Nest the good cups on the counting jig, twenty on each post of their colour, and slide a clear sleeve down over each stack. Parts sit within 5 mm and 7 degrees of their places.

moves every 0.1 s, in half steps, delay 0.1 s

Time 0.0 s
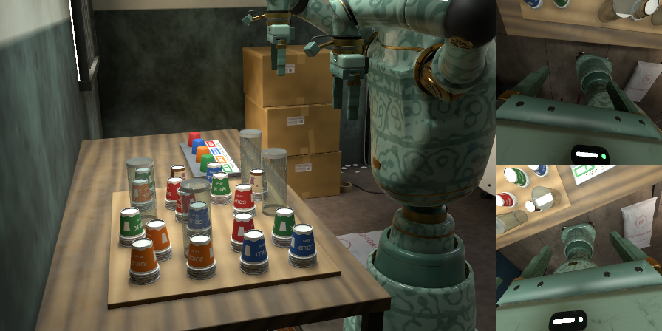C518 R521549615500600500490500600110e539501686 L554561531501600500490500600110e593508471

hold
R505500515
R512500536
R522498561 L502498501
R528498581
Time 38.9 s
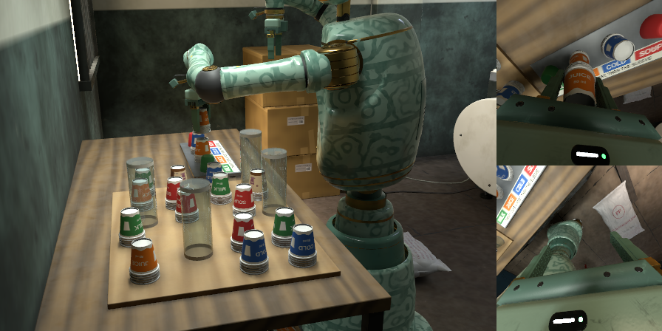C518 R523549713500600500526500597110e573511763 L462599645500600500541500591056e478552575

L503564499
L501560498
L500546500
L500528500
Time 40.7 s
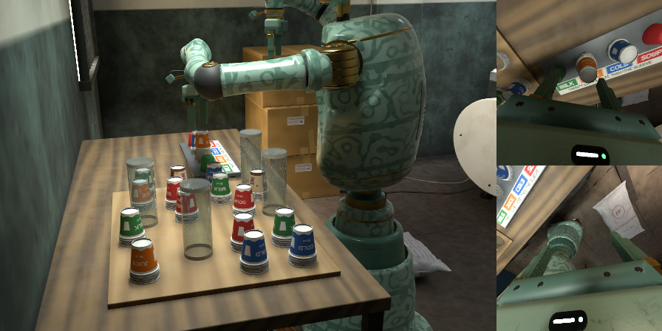C518 R523549713500600500526500597110e573511763 L459589638498600501534500594070e477545567

L460496419500476506500
L454512410500474506500e515514431
L452520405500474506500e519522432
L452520405500474506500
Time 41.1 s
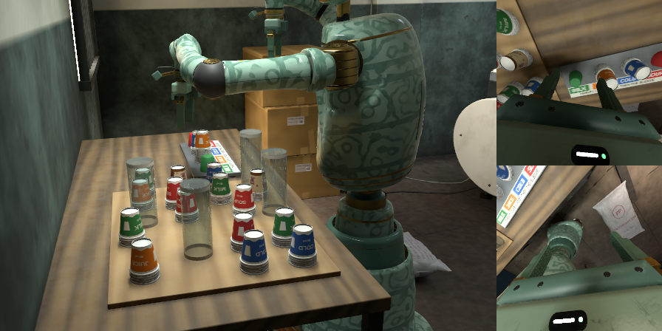C518 R523549713500600500526500597110e573511763 L450589620493600500517501599070e480546552

L454520406500472506500
L454520406499472508500
L453520403499474508500
L455520404500474506500
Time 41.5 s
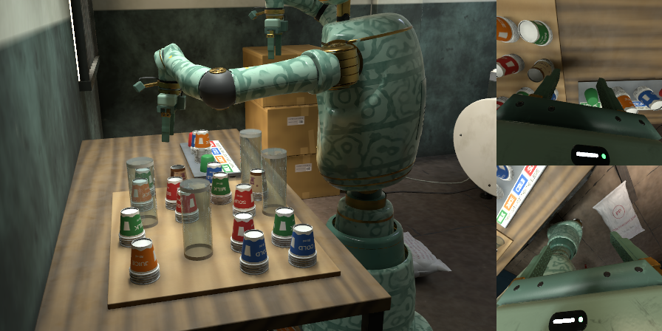C518 R523549713500600500526500597110e573511763 L439594600489599498497501600070e485549540

L455524408500474506500
L457524414499476508500
L466524430500480506500
L477524450500486504500
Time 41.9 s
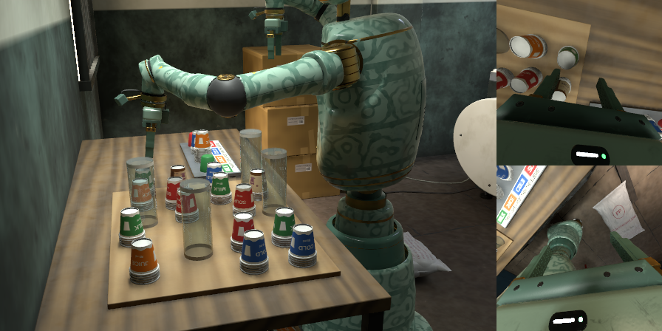C518 R523549713500600500526500597110e573511763 L429599581485599496478501598070e490551533

L489520474498492504500
L497512492
hold
hold
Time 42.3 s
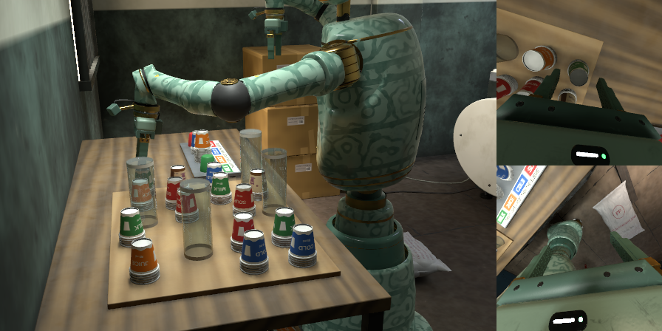C518 R523549713500600500526500597110e573511763 L427603576483598495473500596070e491552532

hold
L503518503
L505542504
L504574502
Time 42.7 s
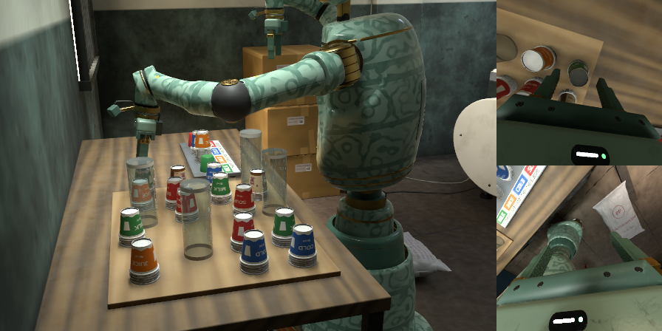C518 R523549713500600501526500597110e573511763 L427606577483598495473500596070e491554532

L502594501
L502574501
L502538501
L501512498
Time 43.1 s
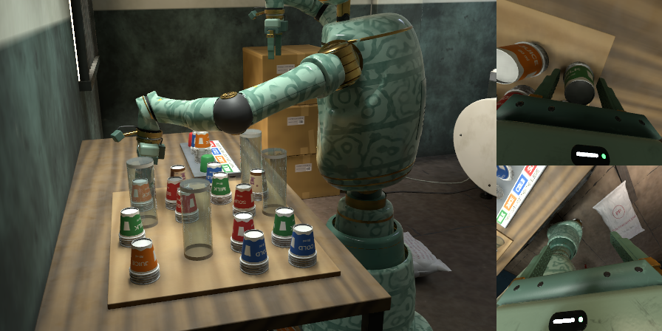C518 R522549713500600501526499597110e573511763 L428621577483598495473500596070e491561533

hold
hold
L502500501500500500484
hold
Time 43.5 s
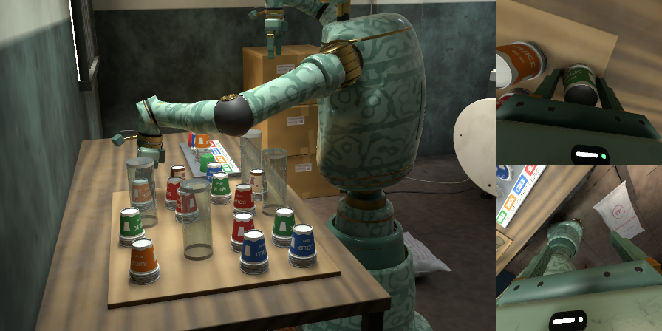C518 R523549713500600501526499597110e573511763 L428622577483598495473500596070e492561533

hold
hold
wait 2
L501476503
L504452506500502500500
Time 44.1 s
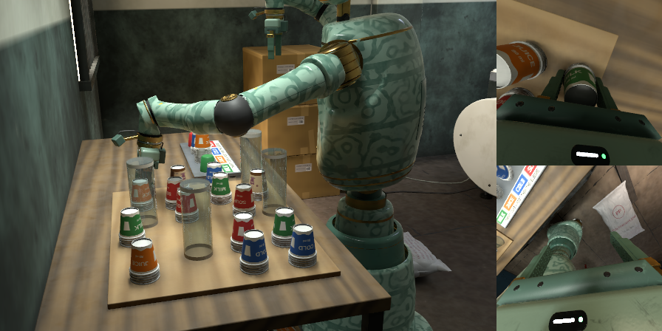C518 R523549713500600501526499597110e573511763 L428622577483598495473500596055e492560533

L512432513500504500500
L521422524500508500500
L534424540500514500500
L546436556501518498500
